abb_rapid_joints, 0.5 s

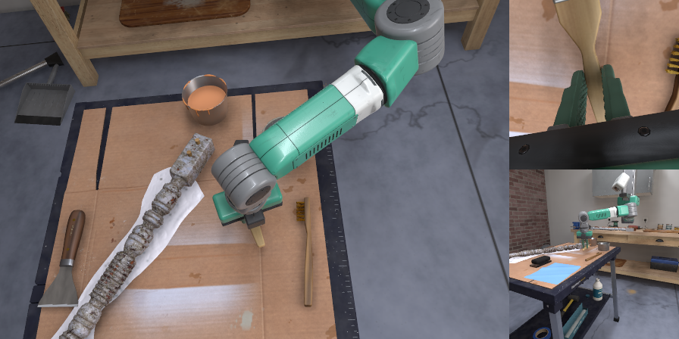R joints -20 99 100 81 -112 -85 -74, 506 -202 870, -20 -6 -98, -29 96 0, 17. Torso joints 11. Camera 896 -127 1664, -52 -7 -85, 4 99 -10
MoveAbsJ [-20.0,99.1,100.4,80.8,-112.4,-84.6,-74.4], vmax, fine, tool0;
g_MoveTo 17.0;
Set_torso [10.6];

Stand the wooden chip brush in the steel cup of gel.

MoveAbsJ [-20.2,100.9,100.3,81.3,-113.9,-84.7,-74.5], vmax, fine, tool0;
g_MoveTo 0.0;
